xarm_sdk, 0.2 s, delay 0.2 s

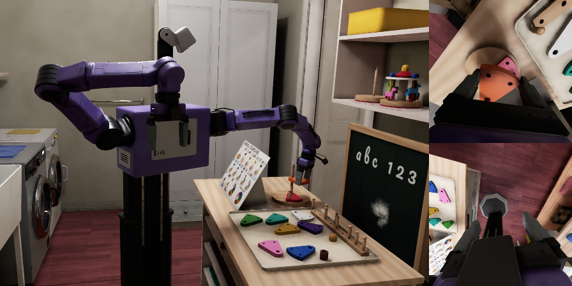R 386 -175 1259, 0 0 -100, 0 -100 0, 94. L 129 747 928, -14 -4 -99, 26 -97 0, 82. Base. Camera 1382 -738 1505, -79 58 -21, 59 81 3
right.set_servo_cartesian([385.9, -175.0, 1258.9, -180.0, 0.0, 0.1])
right.set_gripper_position(850)
left.set_servo_cartesian([129.0, 747.4, 927.7, 179.7, 8.6, 15.1])
left.set_gripper_position(745)
base.move(0.0, 0.0, 0.0)

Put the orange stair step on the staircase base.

right.set_servo_cartesian([386.3, -174.8, 1258.9, -180.0, 0.0, 0.1])
left.set_servo_cartesian([129.6, 747.2, 892.6, 179.8, 8.5, 15.0])
left.set_gripper_position(654)
